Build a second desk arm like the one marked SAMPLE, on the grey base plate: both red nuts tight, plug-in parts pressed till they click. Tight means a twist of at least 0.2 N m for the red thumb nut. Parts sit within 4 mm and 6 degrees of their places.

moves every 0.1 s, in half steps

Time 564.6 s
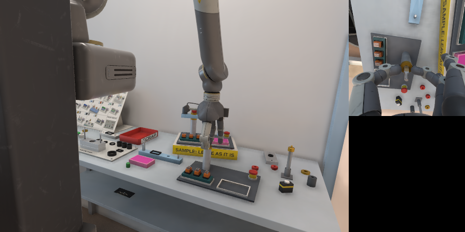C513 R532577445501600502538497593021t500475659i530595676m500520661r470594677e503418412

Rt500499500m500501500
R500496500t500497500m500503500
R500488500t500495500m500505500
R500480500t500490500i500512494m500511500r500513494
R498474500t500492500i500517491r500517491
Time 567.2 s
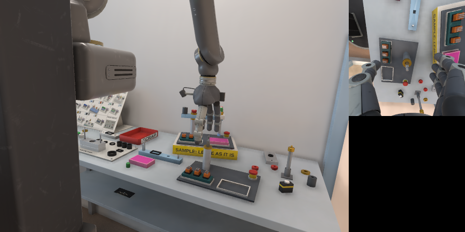C513 R528563446501600503539497592136t500419676i530578678m500578678r470578678e494406408

R394522521500504500500t500507500i500489500m500488500r500488500
R396532518500504500500t500507499i500488500m500488500r500488500
R395538516500504500500t500507499i500488500m500488500r500488500
R396538518500504500500t500507499i500488500m500488500r500488500
R398540518500504500500t500509500i500488500m500488500r500488500
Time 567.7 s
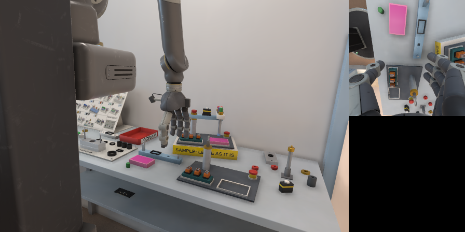C513 R495571452502600503544497590103t500430676i530558678m500557678r470558678e478409421

R400542518500504500500t500510500i500489500m500495500r500489500
R400544518502504500500t500511500i500495500m500495500r500495500
R411542516502504500500t500511500i500496500m500496500r500496500
R433538512t500511500
R459530507500502500500t500499500m500499500
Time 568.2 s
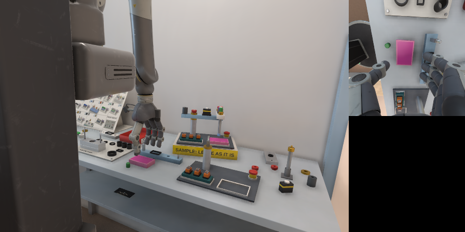C513 R470583456502600503547496588081t500444676i530548678m500549678r470548678e461418433

R482520503t500503500i500496500m500496500r500497500
R496510501t500501500i500499500m500499500r500499500
R500504498t500506500i500498500m500498500r500498500
R500502500t500503500i500501500m500501500r500501500
Ri500500499m500499500r500499500
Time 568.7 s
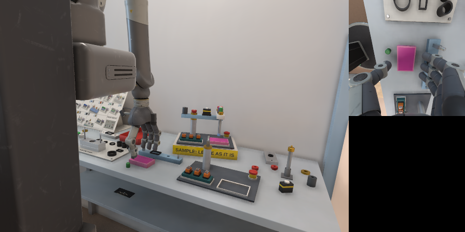C513 R468586456502600503548496588075t500448676i530546678m500547678r470546678e460420435

Rt500502500i500501500m500501500r500501500
Ri500501500
Rt500502500
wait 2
R502518498502500502500
R502534498
